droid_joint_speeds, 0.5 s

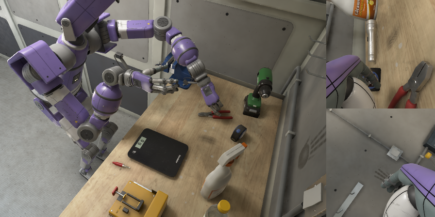R joints 67 2 -27 131 -17 -69 110, 562 -16 1203, 71 70 11, 69 -71 13, 96, tips 15 -12 123, 21 106 124, 4 106 125, -13 107 122. L joints 129 36 -114 73 74 -26 -18, 744 191 936, 55 34 -77, -53 85 0, 44, tips 15 -6 125, 15 -87 126, 6 -44 74, -10 -40 65. Torso joints 372. Camera 808 -608 1693, -28 63 -72, 89 46 6

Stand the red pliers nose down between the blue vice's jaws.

[0.00, 0.00, 0.00, 0.00, 0.00, 0.00, 0.00, 0.00, 0.000, 0.000, 0.000, 0.000, 0.000, 0.000, 0.000, 0.000, 0.000, 0.000, 0.000, 0.000, -0.19, -0.08, 0.02, -0.24, 0.09, 0.14, -0.18, 0.54, 0.000, 0.004, 0.000, 0.000, -0.006, 0.000, 0.000, 0.000, 0.002, 0.000, 0.000, 0.000, 0.000]
